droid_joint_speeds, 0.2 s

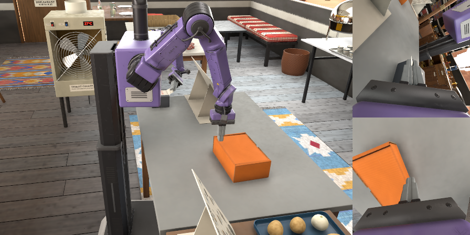R joints 143 15 14 129 -42 -32 -37, 368 -199 159, 0 0 -100, -100 -8 0, 0. L joints 98 65 -16 64 63 -129 96, 179 507 97, -18 -94 -30, -67 -11 73, 5. Torso joints 807. Base. Camera 148 -1373 842, 3 89 -45, 100 -2 1

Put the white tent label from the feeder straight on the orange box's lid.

[-0.03, -0.01, 0.03, -0.04, 0.03, -0.03, 0.01, 1.00, 0.05, 0.00, -0.02, -0.02, 0.03, -0.08, 0.10, 1.00, -0.001, 0.000, 0.000, 0.00]
